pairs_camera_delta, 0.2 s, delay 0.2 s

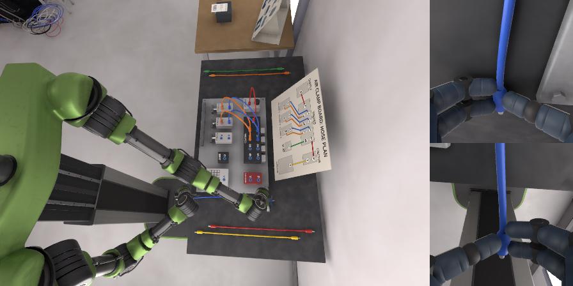R -177 301 1163, -22 42 88, 15 90 -40, 4, tips 0 -9 128, 12 12 131, -12 13 132. L 280 303 1130, 44 38 82, 12 -92 37, 4, tips 0 9 127, 12 -12 130, -12 -12 132. Base. Camera 2014, -11 -33 -94

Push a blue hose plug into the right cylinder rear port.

R: position x=+4 y=-6 z=-3 rotation rx=+5.0 ry=+3.7 rz=-3.3 grip=-4 thumb thumb_x=+0 thumb_y=+8 thumb_z=-4 index index_x=+0 index_y=-8 index_z=-4 middle middle_x=+0 middle_y=-9 middle_z=-5 | L: position x=+1 y=-9 z=-14 rotation rx=-6.3 ry=-4.2 rz=-1.5 grip=-4 thumb thumb_x=+0 thumb_y=-8 thumb_z=-4 index index_x=+0 index_y=+8 index_z=-3 middle middle_x=+0 middle_y=+10 middle_z=-5 | base forward=+0 left=+0 turn_left=+0.0
